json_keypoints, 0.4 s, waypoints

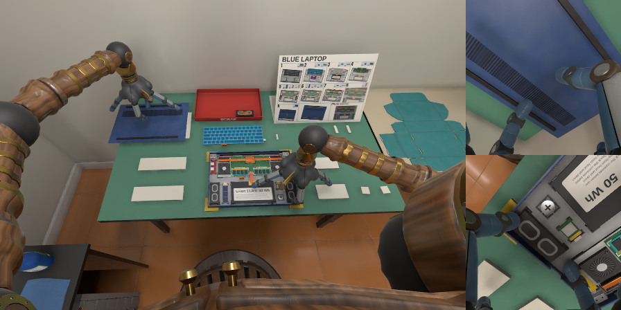R 399 -296 32, -8 2 -100, 99 -14 -8, 95, tips 0 -56 178, 145 0 158, 0 59 178, -145 0 158. L 854 257 78, 0 1 -100, -99 14 0, 54, tips 0 37 179, 146 0 157, 0 -37 178, -146 0 157. Base. Head -10 58. Camera 105 -13 816, 52 -9 -85, -17 -98 0
{"right": {"points": [409.4, -298.9, 151.9, 342.5, -288.2, 37.2, 456.4, -304.5, 27.5], "thumb": [0.0, -56.4, 178.1], "index": [144.7, -0.2, 158.2], "middle": [0.2, 58.6, 178.2], "ring": [-144.9, 0.2, 158.2]}, "left": {"points": [853.8, 255.8, 198.1, 816.9, 262.7, 78.2, 890.5, 252.1, 78.0], "thumb": [0.0, 36.7, 178.6], "index": [146.1, 0.0, 157.3], "middle": [0.1, -37.2, 178.5], "ring": [-146.1, 0.0, 157.4]}, "base": [0.0, 0.0, 0.000], "head": [-0.175, 1.013]}

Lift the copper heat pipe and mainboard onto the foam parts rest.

{"right": {"points": [411.2, -299.0, 192.1, 345.8, -288.6, 77.2, 457.2, -304.6, 67.8], "thumb": [0.0, -56.6, 178.9], "index": [145.9, -0.2, 157.8], "middle": [0.2, 56.9, 178.8], "ring": [-145.6, 0.2, 157.7]}, "left": {"points": [853.8, 255.6, 198.2, 816.7, 262.5, 78.3, 890.7, 251.9, 78.1], "thumb": [0.0, 36.8, 178.6], "index": [145.6, 0.0, 157.9], "middle": [0.2, -37.6, 178.6], "ring": [-145.7, 0.0, 157.8]}, "base": [-0.1, 0.0, 0.000]}
